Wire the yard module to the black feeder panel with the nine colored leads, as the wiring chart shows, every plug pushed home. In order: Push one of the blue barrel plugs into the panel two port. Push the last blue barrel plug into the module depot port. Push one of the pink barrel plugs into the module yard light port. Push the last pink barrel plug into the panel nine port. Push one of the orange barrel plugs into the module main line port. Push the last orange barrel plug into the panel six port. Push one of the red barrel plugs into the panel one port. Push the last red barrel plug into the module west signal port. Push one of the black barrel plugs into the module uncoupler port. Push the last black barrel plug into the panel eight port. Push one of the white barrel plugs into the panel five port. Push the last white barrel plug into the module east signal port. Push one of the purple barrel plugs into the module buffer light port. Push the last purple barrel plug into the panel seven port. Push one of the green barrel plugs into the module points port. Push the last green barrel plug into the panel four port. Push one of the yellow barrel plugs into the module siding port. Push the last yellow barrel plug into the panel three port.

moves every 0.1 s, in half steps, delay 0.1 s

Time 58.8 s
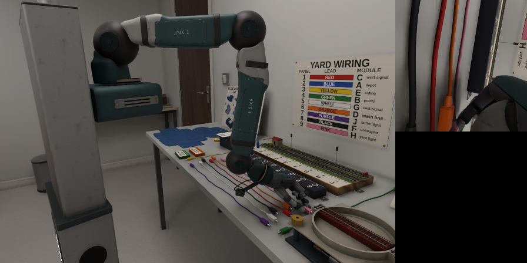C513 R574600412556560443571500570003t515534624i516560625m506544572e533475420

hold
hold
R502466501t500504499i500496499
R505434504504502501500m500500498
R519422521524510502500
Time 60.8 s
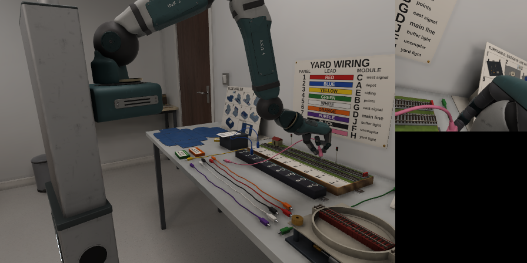C513 R596565439533590527593474472001t515536624i516558625m507545563e525442428

R501502498549536506500t501504499i500496499
R505506504546534507500t501503499i500497499m500499502
R525526526536524506500m500499503
R546550551527512504500m500499504
R553566561514500501500
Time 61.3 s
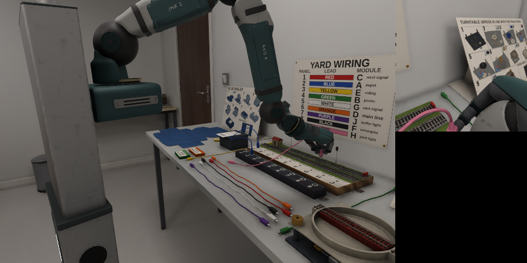C513 R600568443538577550582497443001t515535624i516559625m507544565e526445428

R550568556504494501500t501505499
R530564532t502506498i501495498m500501500
R511554512t501507498i501494498m500501498
R502532501t501507498i501493498
R500512500t501506498i501494498m500500497
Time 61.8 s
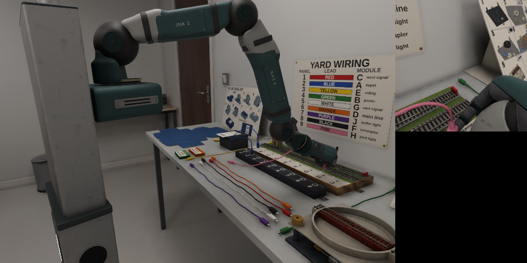C513 R608584453536576555583501444001t515535624i516558625m507545566e531464434

Rt501503499i500497499m500500499
Rm500499501
Rm500499502
R500500500498500499500m500499503
R500508503495496493500
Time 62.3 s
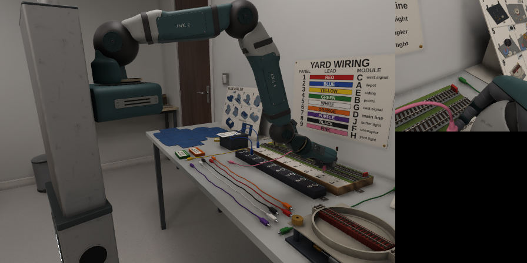C513 R608585453536576555583500444001t515535624i516559625m507544566e531466434

R500516503493494489500
R500516503495496491500
R500510500498498496500
R500508500
R498506499
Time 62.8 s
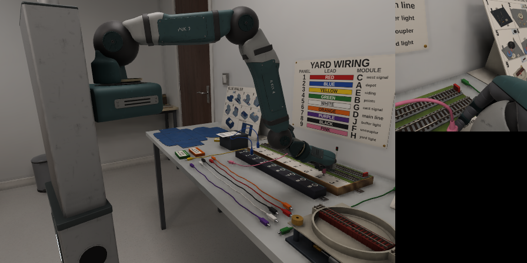C513 R609588454539575553585493447001t515535624i516559625m507543567e532470435

hold
Rt500503499
Rt500504499
R500502500t500505499i501495499m500501499
Rt500508498i501493498
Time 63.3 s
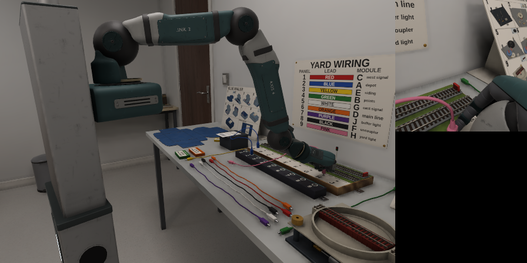C513 R608588453539575553585493447001t516535624i516559625m507543567e532470434

R500504500500498497500t500513496i502487496
R499504502498498496500t501519493i503481492m500500498
R499506502498498496500m500500497
R500508500t501519493
R500510500
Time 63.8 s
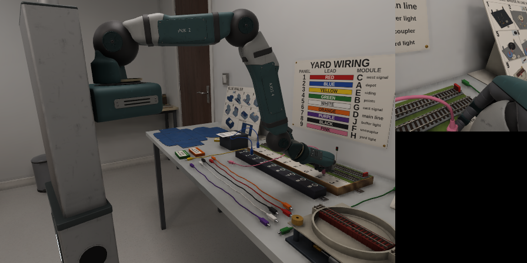C513 R608589454540575553585490448000t516536624i516557625m507544564e532471435

R500510500
R500512500
R500514500
R500516500498500499500
R500518500498498499500
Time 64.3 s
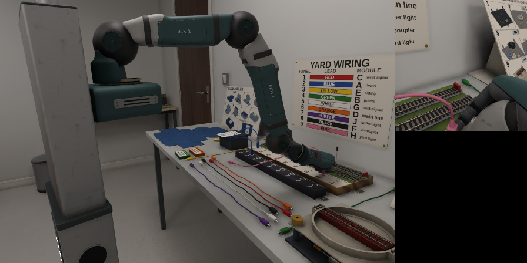C513 R608590453541574553585490448000t517537624i516557625m507544563e532473435

R499518502
R497518500497498500500
R500512500
hold
Rt498519493i503482493m500501499
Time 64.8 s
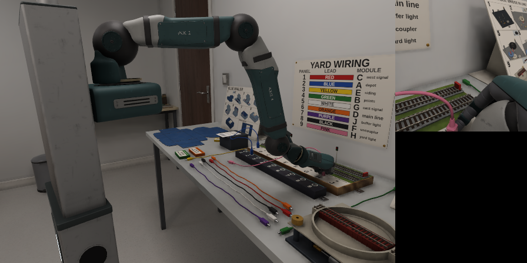C513 R608591454542575552585488449000t517537624i516557625m507544563e532474435

hold
Rt498514495i502486495
R500504500t500505499i501495499m500499500
R500498500t500499500i500501500m500499501
R498492496t500498500i500501500
R492484491500502500500
R481462476500504500500
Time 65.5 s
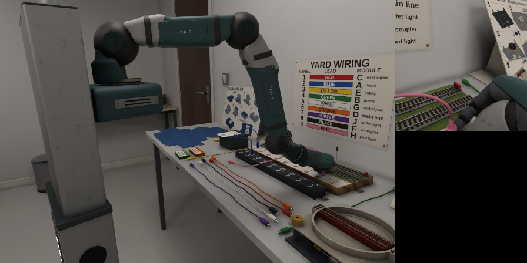C513 R608590453541575552585488449002t517534624i516559625m507544563e532473434

R468438464500506500500
R457418455500508500500t500499500m500500502
R449408458499506502500t499498500i500501500m500499505
R438412488495498503500i500502500m499499504
R428424529489486504500t498498500m499498505
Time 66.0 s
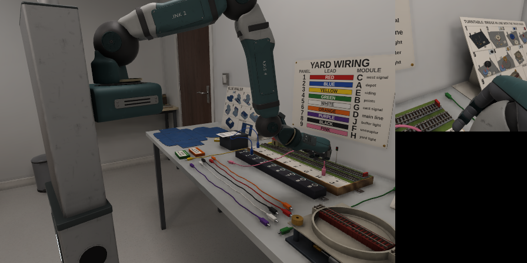C513 R598571443543576549583488445003t517533624i516560625m507544567e529454430

R429450571483474505500m499500506
R433474598479466506500
R435492605472458509500
R436502600465452508500m500501502
R441512589461450507500
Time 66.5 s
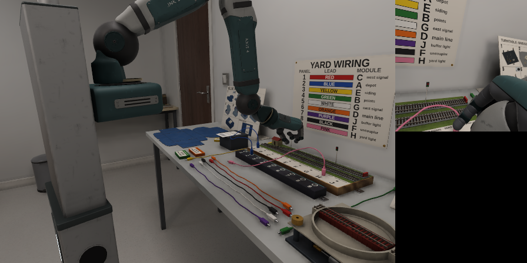C513 R579563462526586543595485473005t515532624i516561625m506543573e521438439

R448518576461450507500m500500501
R452522569461450507500
R451524566462450505500
R446532570465448502500
R438540576467446502500
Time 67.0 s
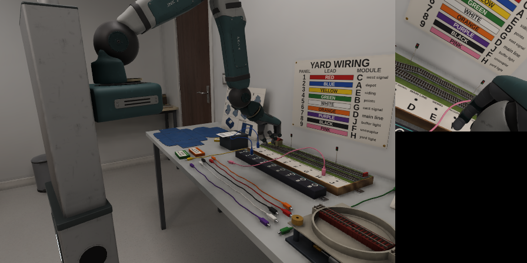C513 R567568477509598520598488517006t515532624i516561625m506543574e516435451

R430550583472448503500
R428556586479452501500
R428560586484458500500
R432558581490464500500
R443548567493472499500
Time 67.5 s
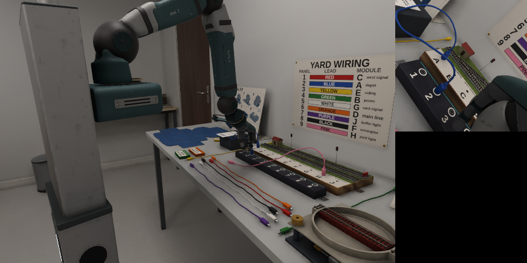C513 R550581497504600499580497560006t515532624i516561625m506543574e512443467

R457534550496478499500
R474518528497488500500
hold
hold
hold
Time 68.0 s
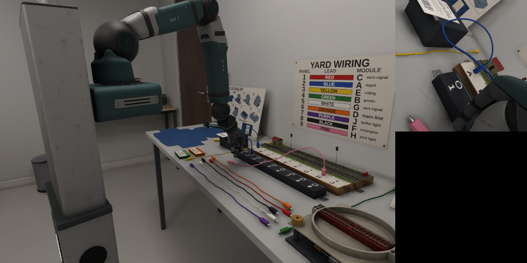C513 R541589507505600495569500572006t515532624i516561625m506543574e508449476

hold
hold
R483520515508508506500
R469540526511514512500
R472550521510512510500
R487542510
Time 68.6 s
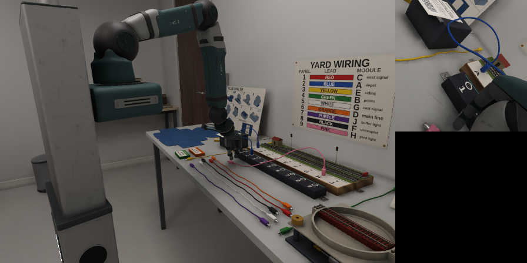C513 R536594511500600500573500568006t515532624i516561625m506543574e508453478

R496526502
hold
hold
Ri499501500
Rt500504500i500497500
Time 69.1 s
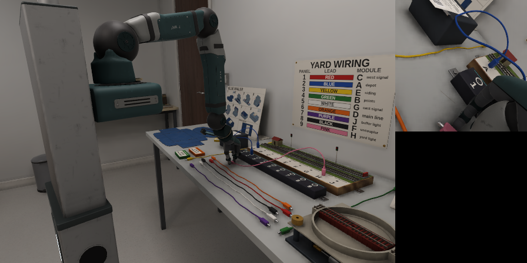C513 R535599511499600501574500567006t515532624i516561625m506543574e508459480

hold
hold
Rt500499500i500499500
R500500500502502501500t500499500m500500499
R501500498508514506500t500501500
R503502497517528511500
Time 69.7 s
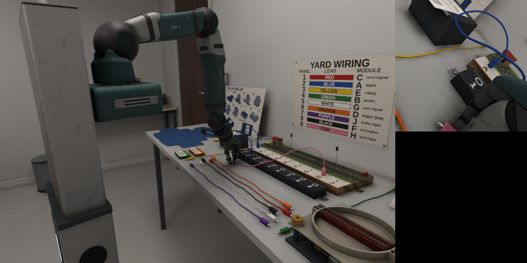C513 R535599511499600501575500566003t515533624i516559625m506543574e508459480

R502502494524538515500m500500499
R501502493529542516500i500499500
R501502493531544515500
R501504493533542514500
R501504493535540511500
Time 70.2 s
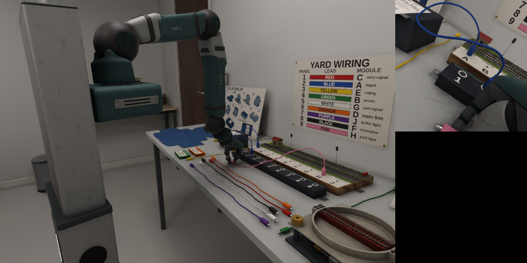C513 R535599511491596525592499539002t515535624i516560626m506544573e510461479

R499506492538540510500
R498508490541538507500
R498508490543534504500
R496508492546530501500
R498510493550528499500
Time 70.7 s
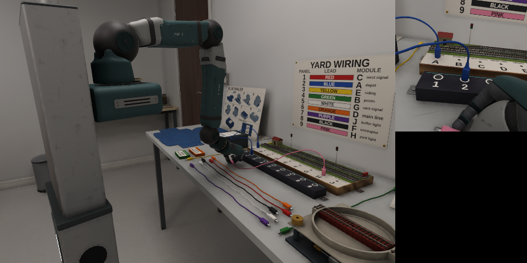C513 R535599510497581559600500505002t516535624i516560626m506544573e512470479

R497510495549524496500
R497510495545518495500t499500500
R498506496527510496500
R500504497510504498500
hold
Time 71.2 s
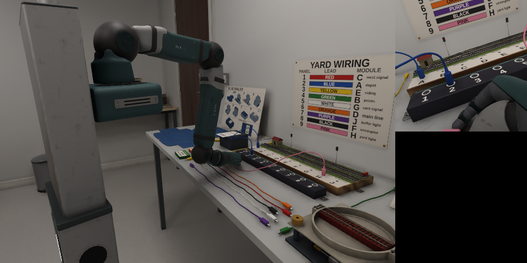C513 R535600510511554583599500486002t516534624i516560626m506544573e512487479

hold
R500502500500500500500
hold
R501490498t498503499i500496499m500500499
R503460497498500499500t499507498i501492498m500500497
R512432489492500494500t500506498i501493498
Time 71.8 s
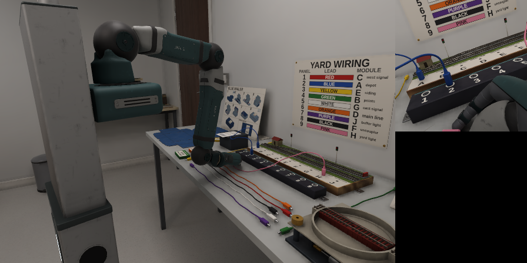C513 R535599510512553584599500486002t515534624i516559626m506544573e512487479

R532424464476498485500t501507498i501493498m500500497
R551430441459496477500t501508498i501493498m500500497
R562436427452496474500t501509497i502492497m500500497
R565442424449494474500m500500497
R565444424446492477500m500500497
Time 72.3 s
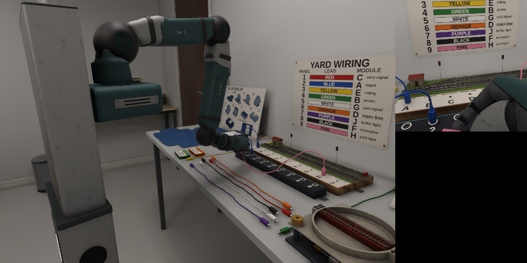C513 R545582498519570569598483490001t515535624i516558625m506544568e518465470

R565446426445490479500m500500497
R562452430444486480500m500500497
R556458435444482483500
R550464442444480483500
R544470449445478486500m500501499
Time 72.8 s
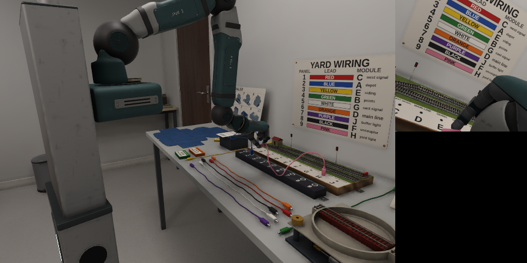C513 R560571480528589535593466512000t515536624i517558625m506544564e520445454

R539478455446474487500
R534484461448472488500
R528490469448470488500
R524494473449468490500
R520496475449468492500
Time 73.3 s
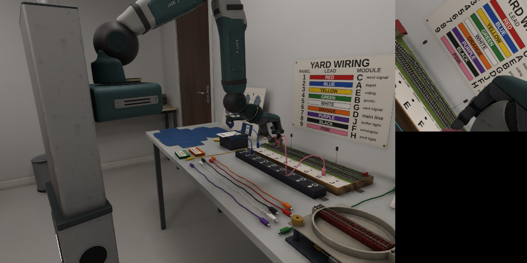C513 R571565466538592494580471552001t515536624i517558625m506545563e518436447

R520500472449468492500
R526508465451470491500
R539520452457476493500
R553536435471492497500t502508498
R560548423486506499500
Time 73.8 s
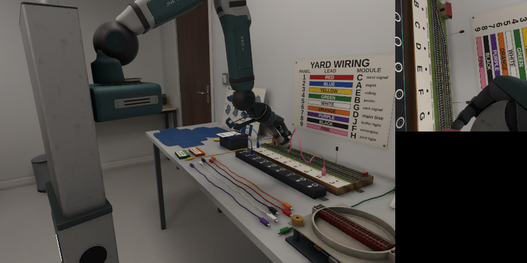C513 R578566457550580467561495579001t515536624i517558625m506545563e519436444

R557556423496514499500
R549560437500514500500
R527560463
R510550485
R500528497
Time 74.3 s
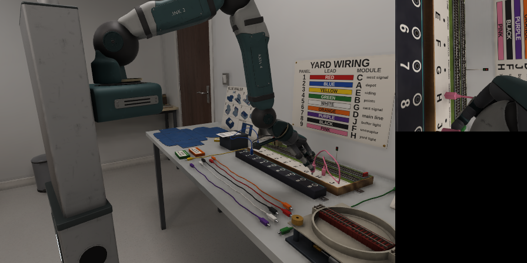C513 R591580440547578458567500575001t516535624i517558625m506545563e528451435

R500508500500500500500
hold
hold
hold
hold
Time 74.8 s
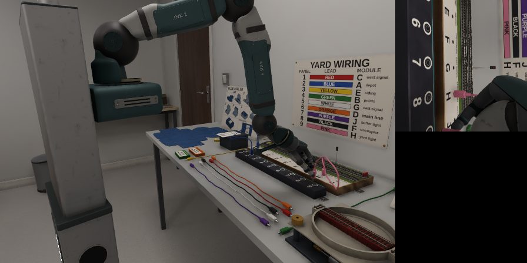C513 R591584440547578458567500574001t516535624i517558625m506545563e529455435

hold
R503506497505504491500
R506512492508506484500
R505514494507506485500
R504512495
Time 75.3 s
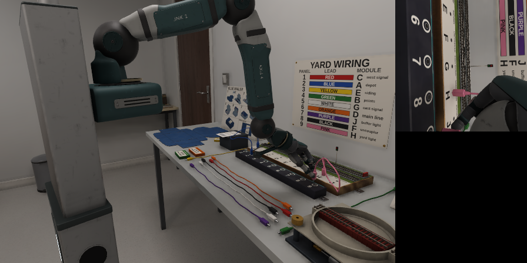C513 R592585439550576459568494573001t516535624i517558625m506545563e530457435

R501510498
R500510500501500498500
R499510502
R499508502
hold
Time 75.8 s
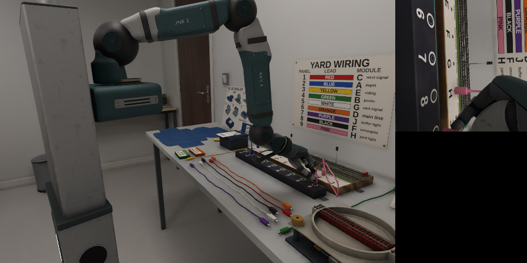C513 R593587439552575460569490572001t515535624i517558625m506545563e531461435

R500504500
hold
Rt503509498
Rt503510497i500490497
R498504499501500498500t504513496i501487496
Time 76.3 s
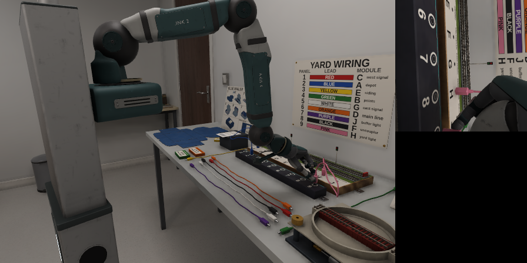C513 R593588439552575460569490572001t515536624i517558625m506545563e531462435

R498506499504502495500t504514495i502487495
R498508499505504497500
R498510499505502497500
R497508500503502497500
hold
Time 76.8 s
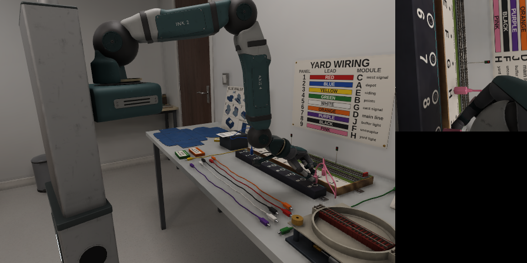C513 R592588439554575461570486570000t515536624i517558625m506545563e531463435

R500506500
hold
hold
R501506498503502500500
R503508497504502498500t504517494i503481493
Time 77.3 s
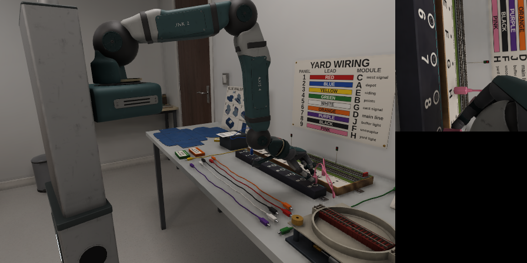C513 R592588439555574461570485570000t515537624i517558625m506545563e531464435

Rt504518493i503480492
R501508498500500500500
R500508500i501479491
hold
hold
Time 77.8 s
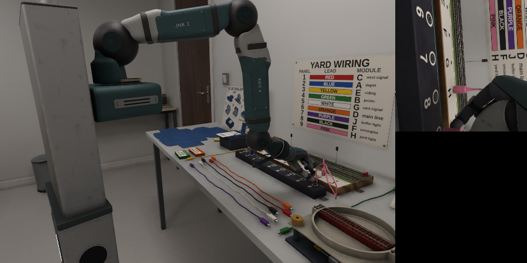C513 R592589438556574462570483569000t515537623i519558626m506545563e531465434

hold
R497510497505502497500t506517494i497478490
R495512496508504494500
R495514496508504494500
R498516496505504497500t509518493i501480491
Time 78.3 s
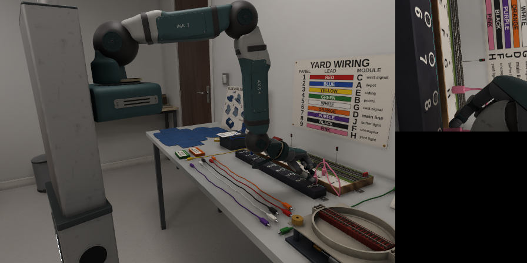C513 R592589439557573463571478567000t514538623i519558625m506545563e532467434

R500518497505502497500
R498518496505502497500i499478490
Rt510517494i491479490
R500512497500500500500t505516494i491486493
Rt506517494i499481491
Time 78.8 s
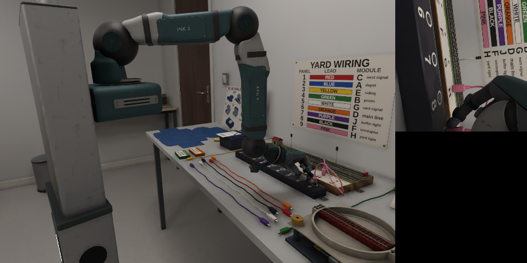C513 R591591438559573466571472564000t512539623i521557626m506545563e532470434

R503504497
Rt506517494i502479491
hold
hold
Rt503516494i491488495
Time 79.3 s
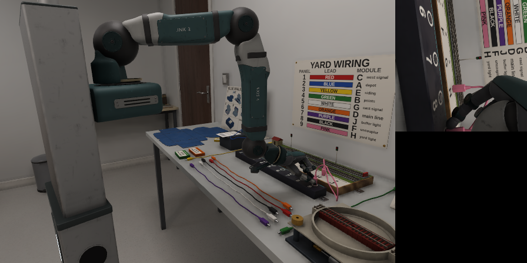C513 R592590438560572465571472564000t511539623i528554625m506545563e532470434

R496512499
hold
Rt508515495i499481492
Rt508515495i502480491
hold
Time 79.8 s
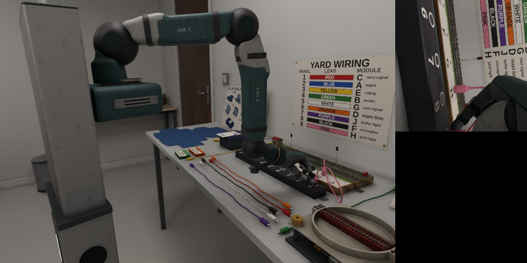C513 R592591439559573466571472565000t507539623i517557625m506545563e532471434

hold
Rt506515494i497483492
hold
hold
Rt507517494i504480491
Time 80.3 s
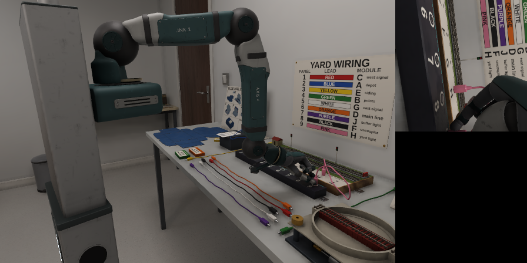C513 R592591439559573466571472565000t506537623i516556625m506545563e532471434

hold
hold
hold
Rt506518494
hold
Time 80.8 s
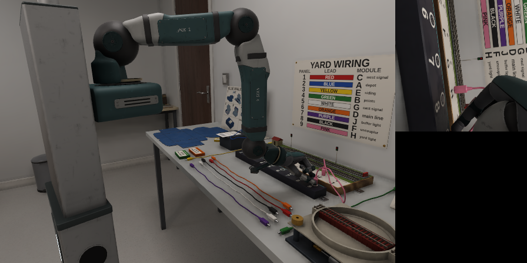C513 R592592439559573466571473565000t506537623i516555624m506545563e532471434

hold
Rt505517494
hold
hold
hold
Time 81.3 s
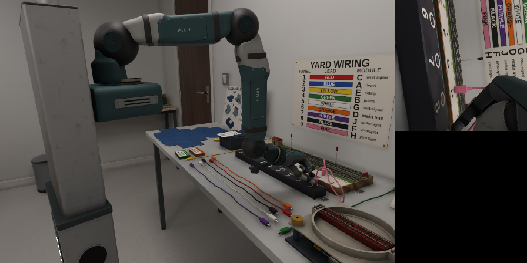C513 R592592439559573466571473565000t505537623i516555624m506545563e532471434

hold
R501498493t504515495i503482492
R501494493t501507498i501492497
R497490497t500499500i500501500
R490482500t500498500i500503500
